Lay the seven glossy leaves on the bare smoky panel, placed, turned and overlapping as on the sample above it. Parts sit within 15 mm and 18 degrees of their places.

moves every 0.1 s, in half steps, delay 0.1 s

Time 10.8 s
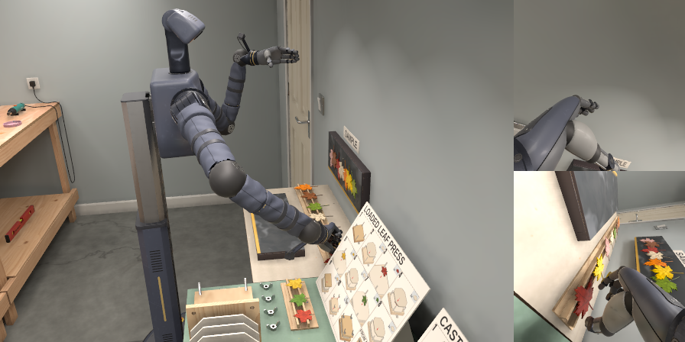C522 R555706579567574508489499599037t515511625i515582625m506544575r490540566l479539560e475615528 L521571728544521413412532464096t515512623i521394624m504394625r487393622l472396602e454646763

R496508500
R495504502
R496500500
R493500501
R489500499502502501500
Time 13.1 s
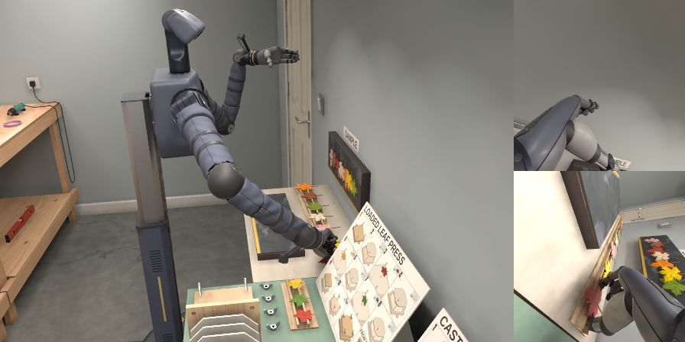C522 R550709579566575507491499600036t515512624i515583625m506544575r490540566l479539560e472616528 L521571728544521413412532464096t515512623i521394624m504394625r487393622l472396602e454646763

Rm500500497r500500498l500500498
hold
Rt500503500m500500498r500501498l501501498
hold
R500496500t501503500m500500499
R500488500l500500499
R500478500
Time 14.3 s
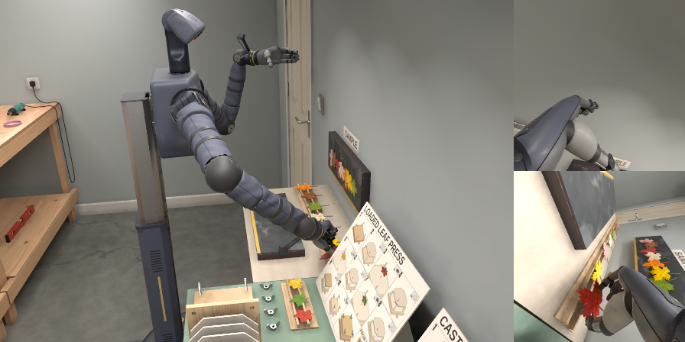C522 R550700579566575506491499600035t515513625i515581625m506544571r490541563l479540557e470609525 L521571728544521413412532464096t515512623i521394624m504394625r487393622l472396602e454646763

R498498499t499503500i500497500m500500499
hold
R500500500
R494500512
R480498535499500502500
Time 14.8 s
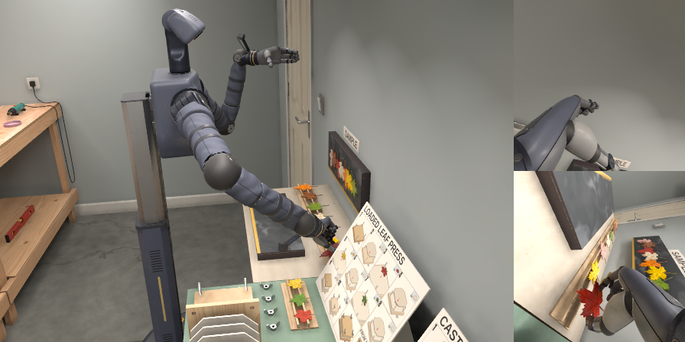C522 R550699579566575507491499600034t515513625i515580625m506544570r490541563l479540557e470609525 L521571728544521413412532464096t515512623i521394624m504394625r487393622l472396602e454646763

R465496559500500504500
R453494577500502504500
R448496588499502506500
R446496592499500506500
R446494592499500506500
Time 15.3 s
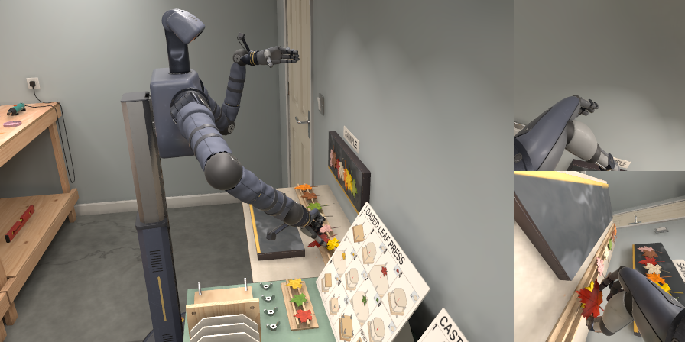C522 R538699598563578506492499600034t514513625i515580625m506544570r490541563l479540557e473608526 L521571728544521413412532464096t515512623i521394624m504394625r487393622l472396602e454646763

R443496592501500507500
R445496593501502507500
R443496592501502507500
R444494591499500506500
R444496591499500506500
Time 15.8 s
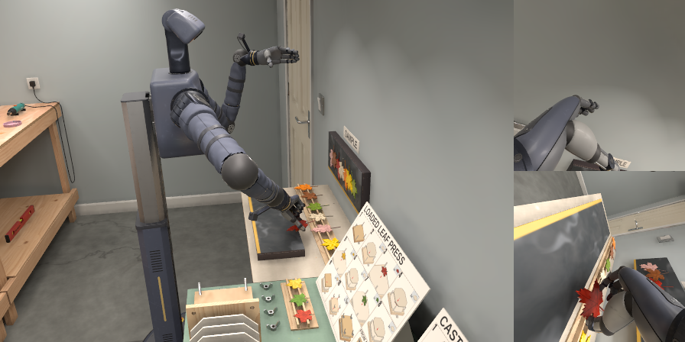C522 R525698621558581505494499600034t514513625i515580625m506544570r490541563l479540557e482612531 L521571728544521413412532464096t515512623i521394624m504394625r487393622l472396602e454646763

R445496593499500506500
R445496593501502507500
R446496592
R447496590500500504500e538556574
R453506579499500506500e532550573
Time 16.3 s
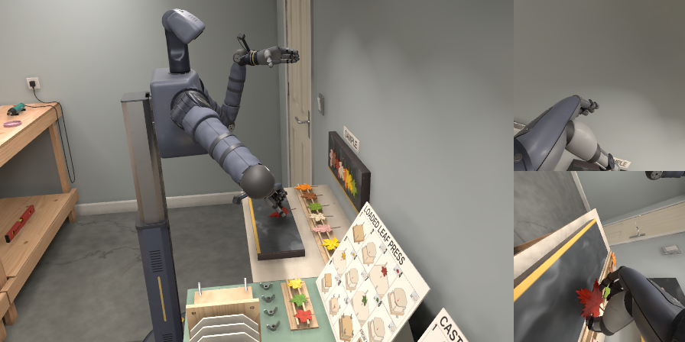C522 R509697646554584504495499600034t514513625i515580625m506544570r490541563l479540557e492627545 L521571728544521413412532464096t515512623i521394624m504394625r487393622l472396602e454646763

R464522560e514548561
R476534537501500503500e500540540
R486536518e493528521
R495526506e493516510
R500512500e495506504
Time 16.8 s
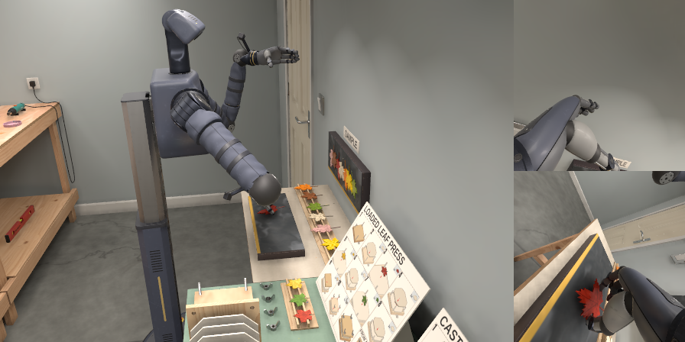C522 R501703660551586504495499600034t514513625i515580625m506544570r490541563l479540557e496638559 L521571728544521413412532464096t515512623i521394624m504394625r487393622l472396602e454646764

R500502500500500500500
hold
hold
Rt500501500i500499500
Rt499500500i500499500
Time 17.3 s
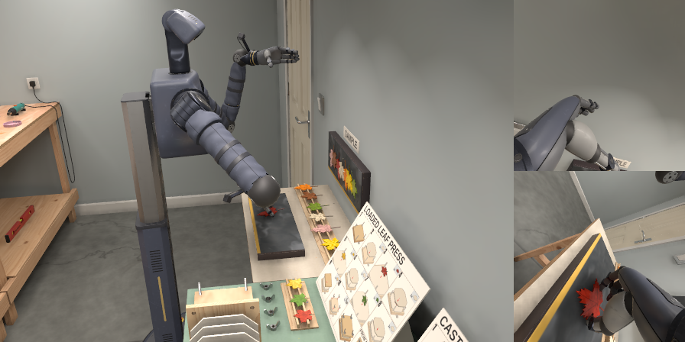C522 R501704660551586504495499600035t514513625i515581626m506544570r490541563l479540557e496639560 L521571728544521413412532464096t515512623i521394624m504394625r487393622l472396602e454646763

Rt500498500i500502500
Rt500497500i500503500
Rt500496500i500505500
Rt500496500i500505500m500500501l500500501
Rt501497500i500503500m500500502r500500502
Rm500500503l500500502
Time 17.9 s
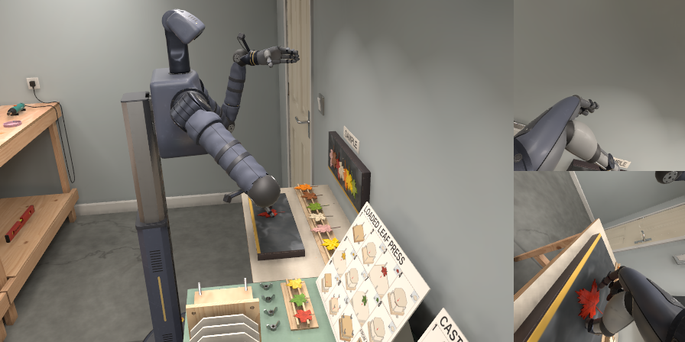C522 R501704660551586504495499600042t515507625i515586626m506544572r490541564l479540558e496639560 L521571728544521413412532464096t515512623i521394624m504394625r487393622l472396602e454646763

Rm500500503
Rr500499501
R500492500r500499501l500499501
R500478500m500500501
R510464503499500497500
R531458509500500491500
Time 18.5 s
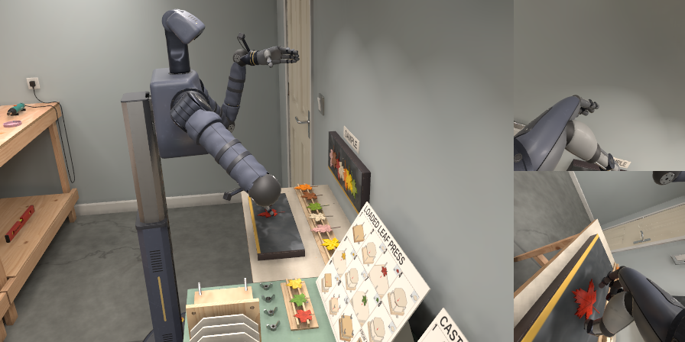C522 R501701660551586504495499600043t515507625i515586626m506544574r491540566l478539559e496638559 L521571728544521413412532464096t515512623i521394624m504394625r487393622l472396602e454646763

R556468518501498485500
R580488528503494477500e524486519
R596502532503494472500e521492524
R601506532503494472500e518498527
R599504531503494472500e515502528
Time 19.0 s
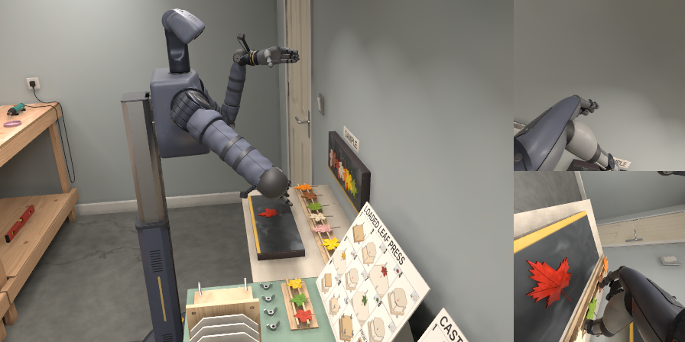C522 R524696668568573507490499600043t515507625i515586626m506544574r491540566l478539559e503634565 L521571728544521413412532464096t515512623i521394624m504394625r487393622l472396602e453646763

R596504532503494472500e512506529
R585504528503494477500
R568504521503496481500
R541502512502498487500
R516500504
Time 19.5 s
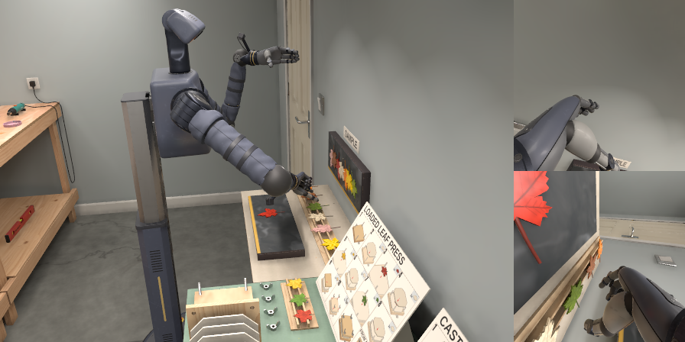C522 R544697674580558512486499599043t515507625i515586626m506544574r491540566l478539559e505636571 L521571728544521413412532464096t515512623i521394624m504394625r487393622l472396602e453646763

hold
R498500499
hold
hold
R500520500500502509500t500503500i500497500
R500538500497502519500t500502500m500500499
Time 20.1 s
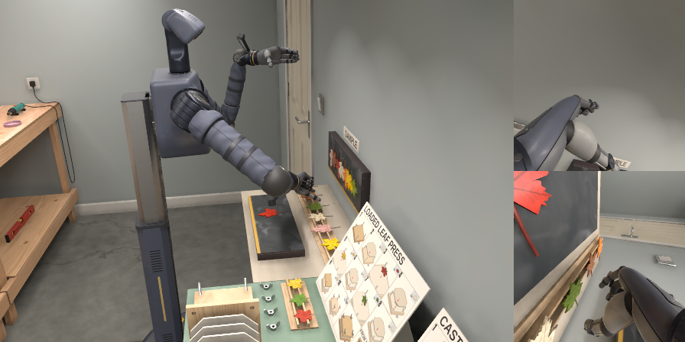C522 R545697674581558512486499599043t515507625i515586626m506544574r491540566l478539559e504637571 L521571728544521413412532464096t515512623i521394624m504394625r487393622l472396602e453646763

R500540500497502523500m500500498r499500499l501501499
R502532501497500523500t500499500m500499500r499500500l501500500
R502526501499500515500t500502500i500498500m500500499r500500499l500500499
R500518500t500501500i501500500m500500501r500500501l500500501
R489512499i500497500r500501500l501500500
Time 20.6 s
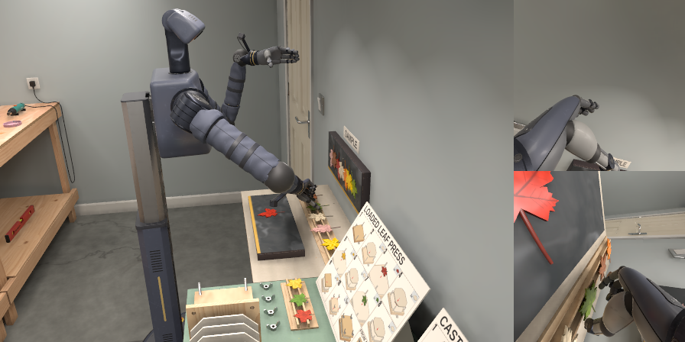C522 R545707675570571510487499599039t515509625i515583626m506543573r490540565l479539559e507636575 L521571728544521413412532464096t515512623i521394624m504394625r487393622l472396602e453646763

R480504499500502500500i500501500r500500501l500500501
R474504498
R475504496500502500500
R487504498500502500500e498502499
R502504501
